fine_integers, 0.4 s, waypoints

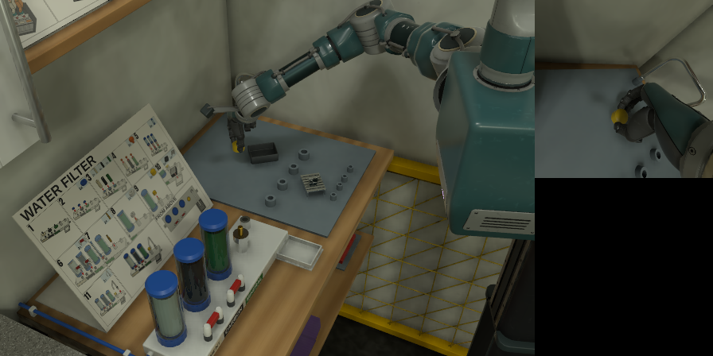R 519 -483 80, 0 0 -100, 38 -93 0, 23, tips 15 27 124, 24 65 125, 6 65 125, -10 42 56, -22 42 51. Base. Camera 282 708 962, 10 -76 -64, -99 -12 -2
51930,-48295,7997,-30799,-6018,-41,2323,1529,2677,12401,2375,6507,12521,646,6494,12522,-1002,4210,5610,-2188,4198,5091,0,0,0

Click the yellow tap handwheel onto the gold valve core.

49144,-32179,11329,-28475,-12999,-79,860,1898,5998,11042,2170,4736,11913,559,4814,11799,-1051,4162,5674,-2118,4113,5155,-19,-8,-2
